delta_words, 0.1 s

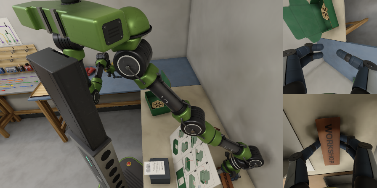R 381 975 399, 1 100 0, 100 -1 -7, 47, tips 0 -32 145, 12 32 146, -12 32 146. L -225 730 1141, 73 68 4, -66 69 30, 30, tips 0 24 130, 12 -23 130, -12 -23 130. Base. Camera 992, -6 63 77, 100 10 0

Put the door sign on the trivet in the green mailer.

R right 9 up 15 tipright 2 close 15t500514497i500487498m500488498 L right 0 open 1t500500500i500501500m500500500 B500500500
